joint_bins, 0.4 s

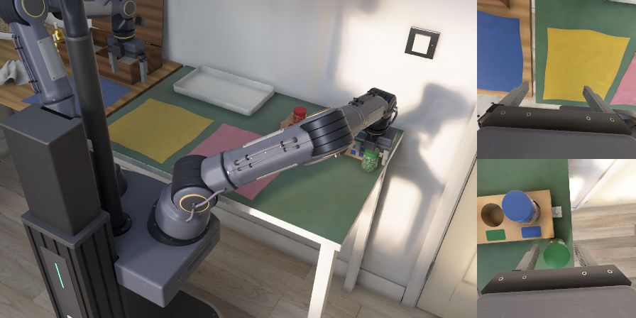R joints 57 42 48 70 -49 62 -7, 547 -505 43, 27 -1 -96, -1 -100 1, 69. L joints -22 5 -21 102 -19 75 7, 387 271 172, 0 0 -100, 0 -100 0, 110. Torso joints 436. Base. Camera -648 -713 912, 69 38 -61, 50 -87 2

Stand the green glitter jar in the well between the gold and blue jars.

128 128 128 128 128 128 128 87 128 128 128 128 128 128 128 255 128 128 128 128
